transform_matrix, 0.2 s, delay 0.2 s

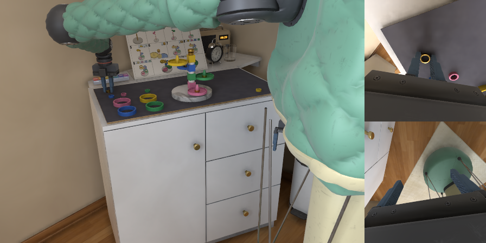R 441 -82 656, -14 10 -98, -56 -83 0, 110. L 869 636 821, 1 0 -100, -29 -96 0, 22. Camera -634 472 1329, 90 -11 -42, -13 -99 -3
right matrix: 0.816 -0.560 -0.144 0.441 -0.551 -0.829 0.097 -0.082 -0.174 0.000 -0.985 0.656; gripper: 0.110
left matrix: 0.956 -0.292 0.006 0.869 -0.292 -0.956 0.001 0.636 0.006 -0.002 -1.000 0.821; gripper: 0.022

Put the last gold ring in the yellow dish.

left matrix: 0.957 -0.292 0.006 0.869 -0.292 -0.957 0.001 0.635 0.006 -0.003 -1.000 0.829; gripper: 0.016
